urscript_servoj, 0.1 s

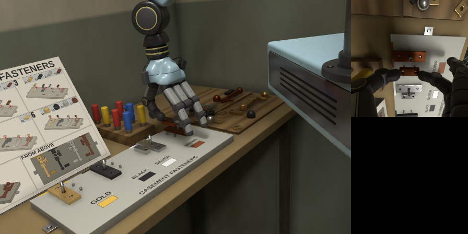R joints -22 48 27 111 -37 35 -150, 496 408 64, -5 -5 -100, -71 -70 7, 37, tips 0 -32 158, 30 95 176, 0 29 160, -30 95 176. Torso joints 620. Base. Camera -372 403 401, 94 -1 -35, -6 -99 -11
servoj([-0.3770, 0.8361, 0.4782, 1.9289, -0.6470, 0.6073, -2.6240])
rq_move(193)
set_thumb([0.000, -0.032, 0.158])
set_index([0.030, 0.095, 0.176])
set_middle([0.000, 0.029, 0.160])
set_ring([-0.030, 0.095, 0.176])
set_torso([0.620])
set_base([0.000, 0.000, 0.0000])

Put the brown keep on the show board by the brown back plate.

servoj([-0.3948, 0.8504, 0.4624, 1.9290, -0.6548, 0.5895, -2.6279])
rq_move(218)
set_thumb([0.000, -0.024, 0.155])
set_index([0.030, 0.095, 0.177])
set_middle([0.000, 0.016, 0.155])
set_base([0.000, 0.000, 0.0003])
